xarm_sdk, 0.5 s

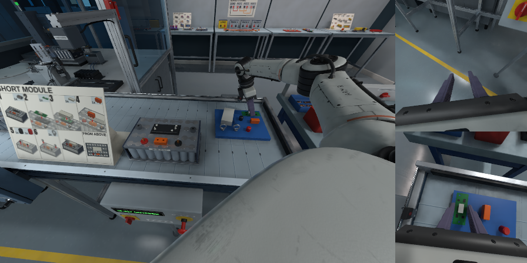R 446 -649 887, -24 -31 -92, -78 62 0, 38. L 234 359 585, 64 0 -77, 0 -100 0, 44. Base. Head -36 45. Camera 136 -48 1330, 57 -42 -71, -59 -81 0
right.set_servo_cartesian([446.5, -648.9, 887.5, -180.0, -23.1, -128.4])
right.set_gripper_position(253)
left.set_servo_cartesian([233.5, 358.6, 585.1, 180.0, -40.0, 0.0])
left.set_gripper_position(292)
base.move(0.0, 0.0, 0.0)
head.move(-36.1, 45.0)

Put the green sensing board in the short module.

right.set_servo_cartesian([446.5, -648.9, 887.5, -180.0, -22.6, -128.4])
right.set_gripper_position(73)
left.set_servo_cartesian([233.8, 358.5, 585.0, 180.0, -40.0, 0.0])
